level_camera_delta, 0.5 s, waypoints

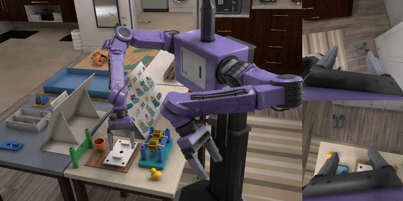R -179 785 994, 2 87 -50, -100 0 -3, 80. L 131 631 681, 44 82 -35, -62 0 -79, 80. Base. Camera 963, -4 50 87, 100 7 0

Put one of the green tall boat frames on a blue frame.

R500500503500500500500 L498498502500500498500 B500500527
